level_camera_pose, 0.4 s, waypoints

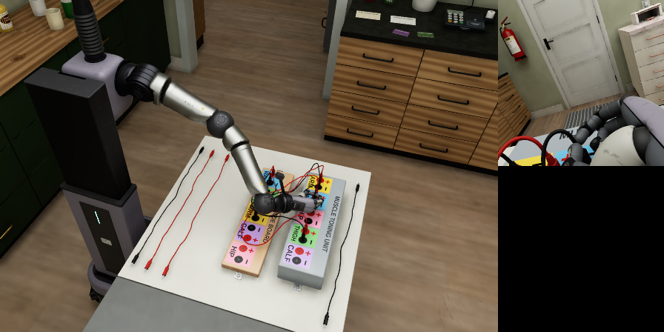R 233 1072 973, 55 33 77, 81 0 -58, 0, tips 15 31 89, 16 44 91, 5 37 60, -8 35 53. Base. Camera 1185, 0 69 72, 100 -1 0
R558768493555533577581500442000t500500500i500500500m500500500r500500500 B500500500

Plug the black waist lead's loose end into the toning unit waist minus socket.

R558769493t500504499i501496499m500500496r500500497
